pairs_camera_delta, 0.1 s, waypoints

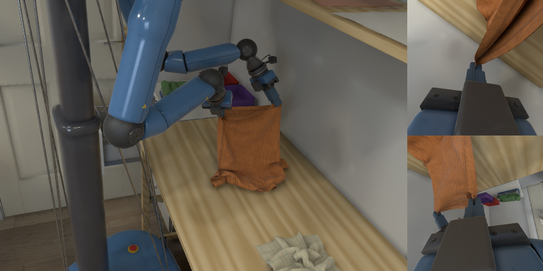R 59 -83 1351, 17 33 93, -98 -5 20, 3. L 265 -120 1438, 52 80 30, -44 -5 90, 3. Base. Camera 1665, 7 -85 -52

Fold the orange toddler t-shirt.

R: position x=-13 y=+6 z=+28 rotation rx=-0.7 ry=+3.0 rz=+1.7 grip=+2 | L: position x=-11 y=+6 z=+28 rotation rx=-0.1 ry=+1.3 rz=+0.8 grip=-3 | base forward=+0 left=+0 turn_left=+0.0
